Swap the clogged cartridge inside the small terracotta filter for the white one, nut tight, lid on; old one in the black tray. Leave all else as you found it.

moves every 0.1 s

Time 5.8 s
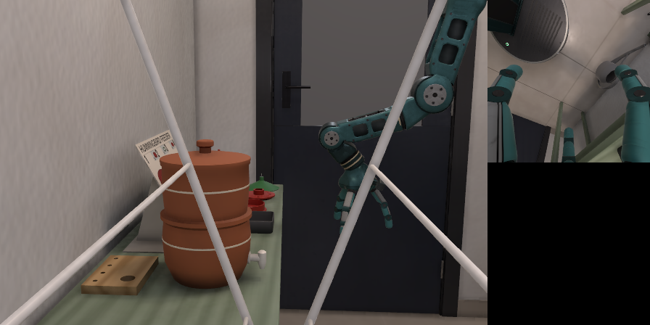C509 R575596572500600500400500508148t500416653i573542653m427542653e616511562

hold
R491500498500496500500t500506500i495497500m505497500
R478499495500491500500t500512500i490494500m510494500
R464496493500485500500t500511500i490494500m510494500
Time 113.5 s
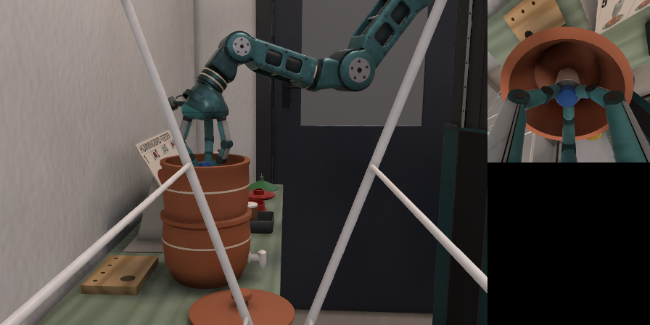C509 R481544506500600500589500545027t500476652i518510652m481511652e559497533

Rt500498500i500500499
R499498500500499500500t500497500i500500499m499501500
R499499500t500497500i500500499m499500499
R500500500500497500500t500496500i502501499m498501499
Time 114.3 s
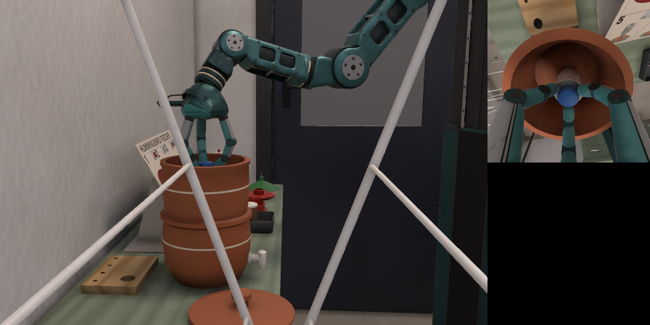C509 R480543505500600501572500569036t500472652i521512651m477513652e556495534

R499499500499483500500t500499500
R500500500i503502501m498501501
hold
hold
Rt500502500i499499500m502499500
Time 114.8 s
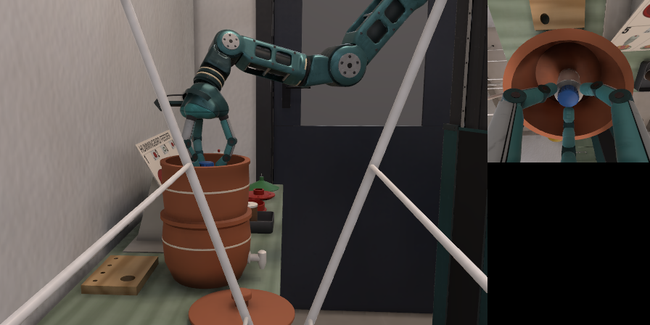C509 R480543505500600500561500579041t500471652i525514652m475515653e555494535

R500500500500501500500t500504500i497498500m505497500
Rt500504500
Rt500504500i497498500m505497500
Rt500504500i497498500m505497499
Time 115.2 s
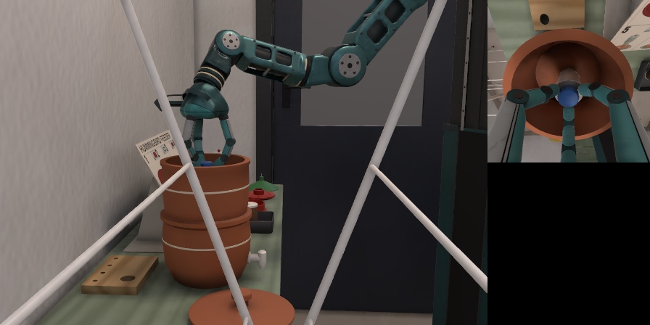C509 R480543505500600500562500579033t500475652i522513652m479512653e555494535

R500500500500501500500t500504500i497498500m501500499
Rt500499500i497498500
Rt500499500i499499501
R500500501500501500500t500511495i488493494m515491493
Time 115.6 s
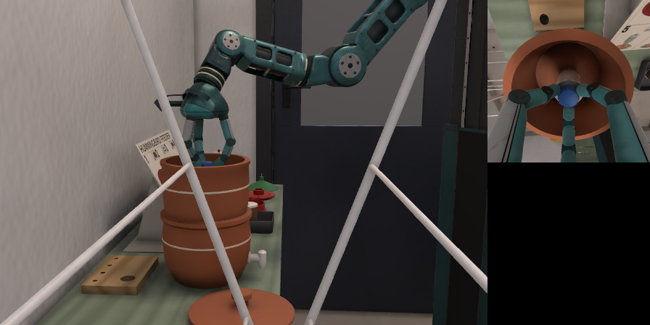C509 R480543505500600500562500578031t500476653i520512652m479512652e555494535

R500500500500502500500t500521491i477487486m526485486
R500499500500508500500i479488487m524486487
R500498500500515500500t500521490i477487485m526485484
R500498500500519500500t500522489i475486484m527484483
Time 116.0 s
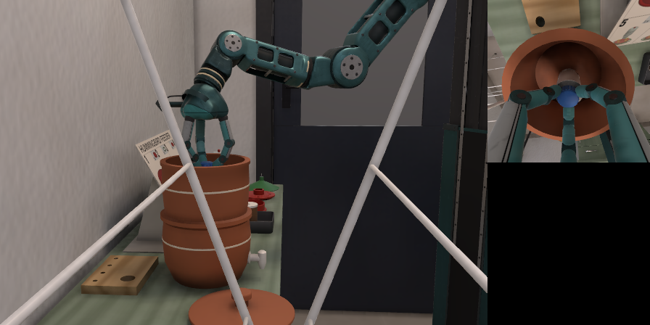C509 R480544505500600500571500570026t500478652i518510651m481511652e556495534

R500498500500520501500t500524487i472484481m530483480
R500498500500520501500t500527485i469482478m533481477
R500499500500518500500t500528483i468482476m535480474
R499498499500512500500t500530483i470483478
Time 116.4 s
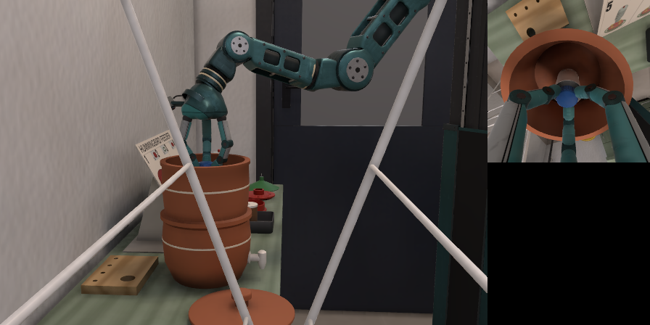C509 R481544506500600499587500549025t500477652i516509651m481511652e558497533

hold
hold
hold
Rt500522489i476486484m527484482
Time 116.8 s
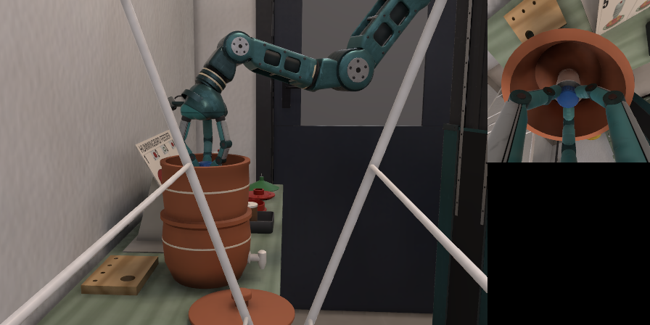C509 R480544506500600500589500545025t500479652i517510651m481511652e558497533

Rt500508497i491495496m510494496
Rt500499500i500500501m500500501
R500496500500499500500t500499500i501500500m499500500
R500486500500495500500t500498499i501500499m499500499
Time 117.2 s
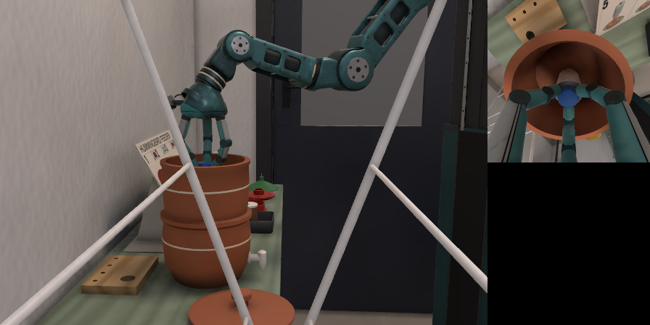C509 R480543506500600500589500546030t500477652i519511653m479512653e558496533

R501475499500491500500t500498500i501501499m499500499
R504468494501490500500t500494500i505503500m495503500
R506465486501491500500t500489501i511506501m490506500
R511468472500491499500t500490500i510506501
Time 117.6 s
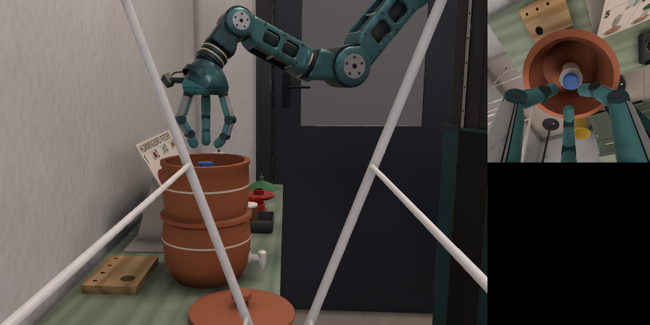C509 R481530503499600500582501558040t500471652i523514652m475514652e556494531

R516476460500490499500
R519489453500489499500i504502500m497502500
R520503451500488500500t500499500
R519517452500488500500
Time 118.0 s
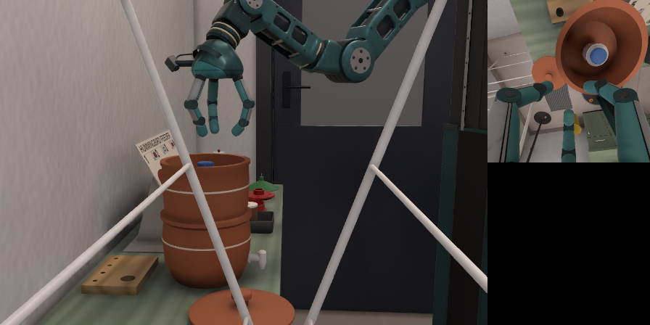C509 R489524483499600500571500571054t500464652i531518652m469518652e557492522

R518527456500489500500
R516533460500489500500
R515538464499489500500
R512543469499491500500
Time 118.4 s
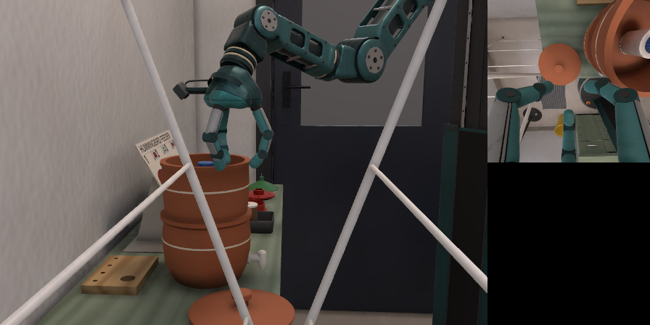C509 R496536467500600501559499580055t500464652i531518652m469518652e561492516

R509545475499493500500
R505539485499495500500
R502530494499497501500
R500517499
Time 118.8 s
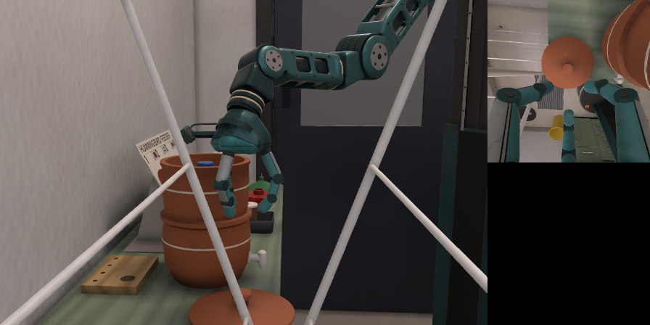C509 R499555458500600501551499586055t500464652i531518652m469518652e561490512

hold
hold
R500500500500500500500
hold
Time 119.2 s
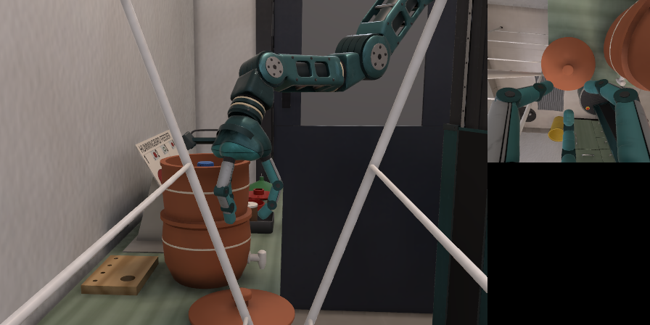C509 R499557458500600500551500586055t500464652i531518652m469518652e561490512

hold
hold
hold
R499499500
hold
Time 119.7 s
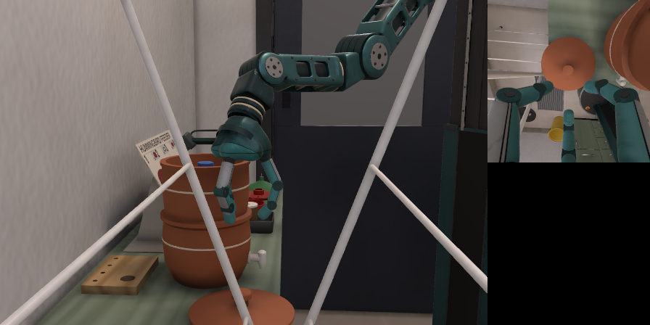C509 R499557458500600500551500586055t500464652i531518652m469518652e561490512

hold
hold
R500502500
R500507500e499507500
R500515500e500516500
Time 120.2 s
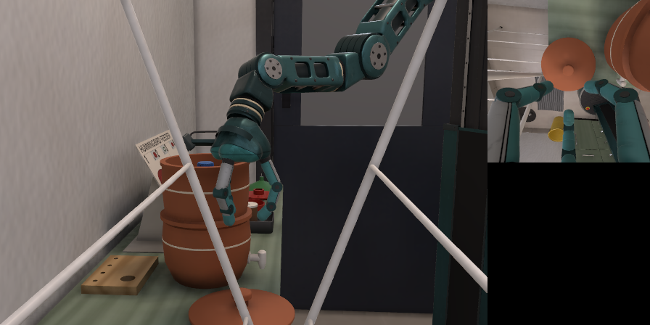C509 R499558458500600500551500586055t500464652i531518652m469518652e560491512

R500522500e499521500
R500527500e499520500
R499524500e499519500
R500519500e500520500
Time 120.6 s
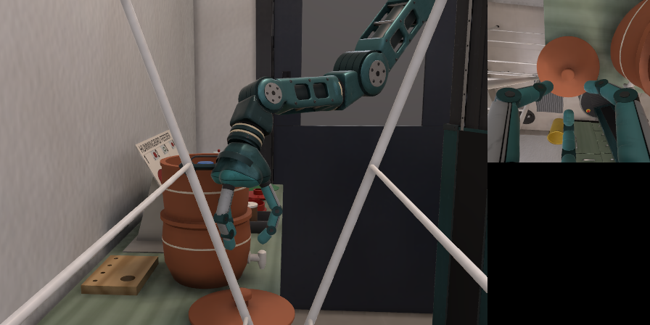C509 R499569458500600500551500586055t500464652i531518652m469518652e560500512

R500518500e500520500
R500520500e500520500
R500520500e500520500
R500519500e500520500
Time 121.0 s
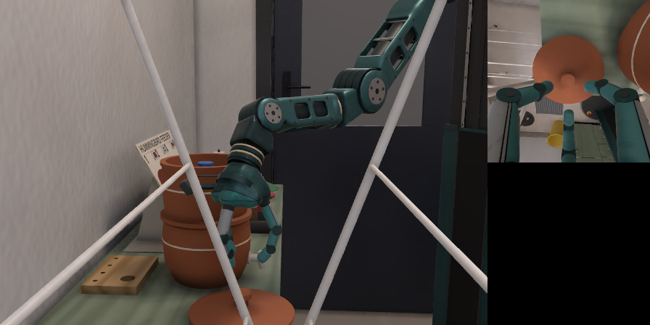C509 R499577458500600500551500586055t500464652i531518652m469518652e560509512

R500515500e500521501
R500509500e501517501
hold
hold
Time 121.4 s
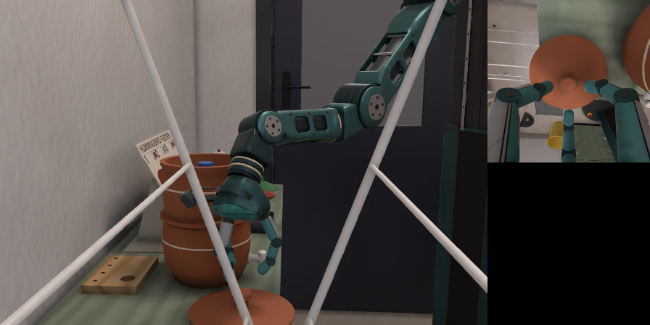C509 R499581457500600500551500586055t500464652i531518652m469518652e560515512

hold
hold
hold
R500509500t500501500i498499500m502499500
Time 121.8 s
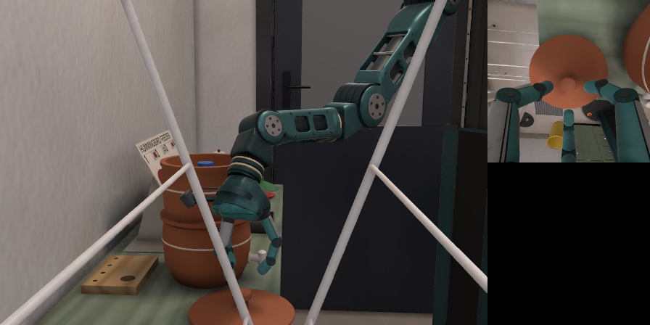C509 R499581458500600500551500586055t500464652i531518652m469518652e560515512

R500518500t500506499i492495498m508495498
R500521500t500502500i497499500m502499500
R500520500t500507499i491495498m508495498
R500519500t500498501i503502501m497502501
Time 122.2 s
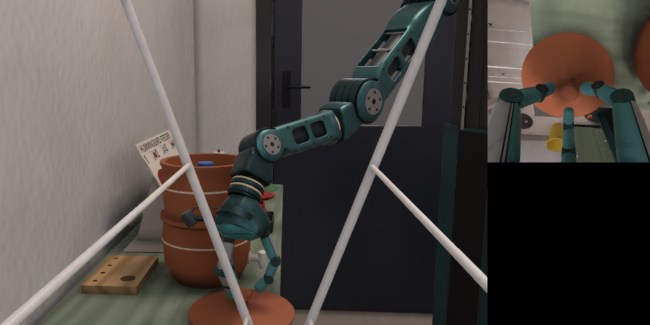C509 R499590458500600500551500586045t500468652i526515652m474515651e558513510

R500515499
R500509500
R500503500
hold
hold
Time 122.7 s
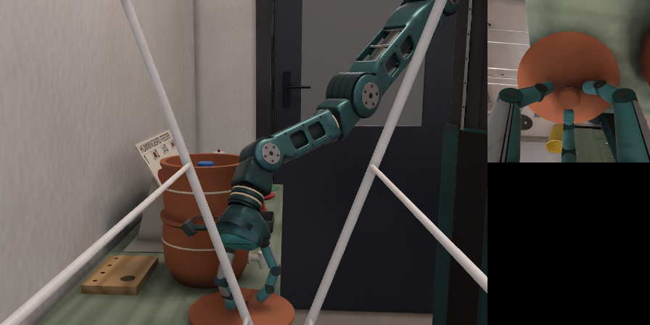C509 R499594457500600500551500586051t500466653i529517652m471517652e556510509

Rt500505500i496498500m504498500
hold
Rt500505500i496498500
Rt500505500i496498500m504498500
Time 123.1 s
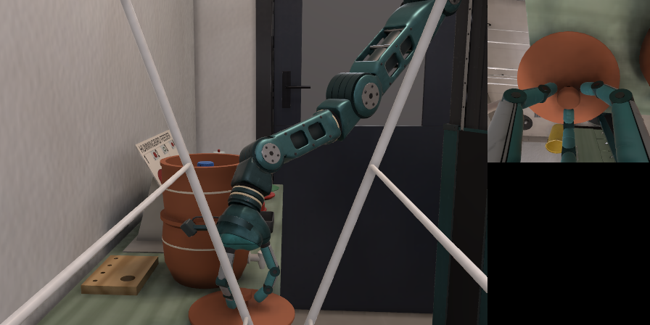C509 R499594457500600500551500586043t500471653i526515652m474515652e556510509

Rt500505500i496498500m504498500
Rt500505500i496498500m504498500
Rt500505500i496498500m504498500
Rt500500499i496498500m504498500
Rt500502499i499500500m501500500
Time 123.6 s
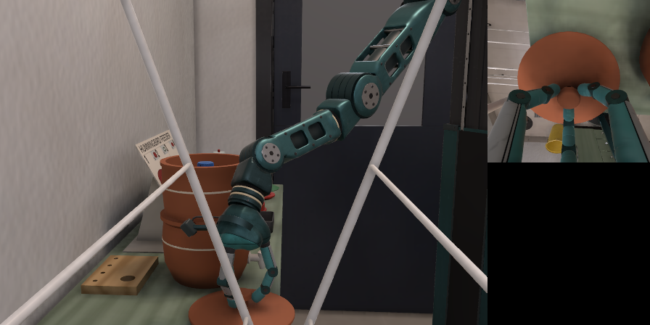C509 R499594457500600500551500586033t500475653i522512653m478513653e556510509

Rt500510496i490494495m510494495
Rt500518492i480488489m519489489
Rt500523489i474485484m526485484
R500493500
R500480500
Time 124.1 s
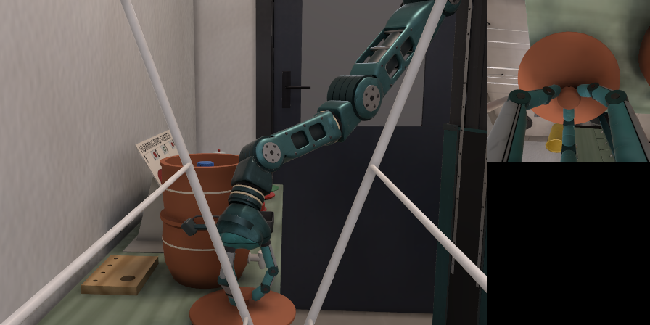C509 R499594458500600500551500586029t500478652i520512652m480512651e557511509

R499466500m524486486
R500456500500499500500
R500453500500499500500
R500451499499499500500
